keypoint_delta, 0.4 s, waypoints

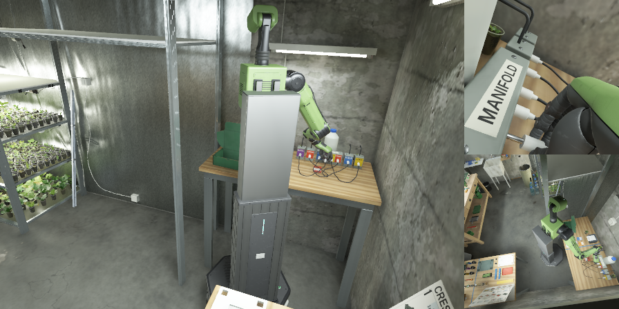R 654 763 1698, 15 99 3, 87 -11 -48, 8, tips 14 34 124, 23 57 126, 6 57 125, -10 42 56. Base. Camera 1688, 2 40 92, 100 -4 0

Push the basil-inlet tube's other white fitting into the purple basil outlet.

R499500504510499495496500502t505530488i497484493m499488494r500500501 B500500500
